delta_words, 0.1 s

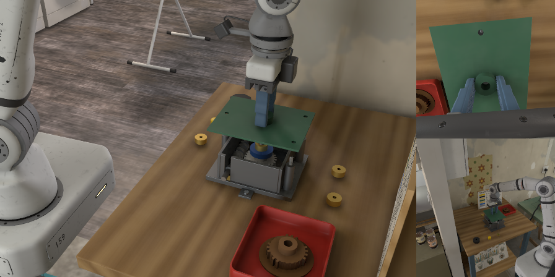R 103 425 701, 0 100 0, 39 0 92, 31. Base. Camera 1412, 0 56 83, 100 0 0

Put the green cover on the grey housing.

R down 9 away 1 close 31 B500500500
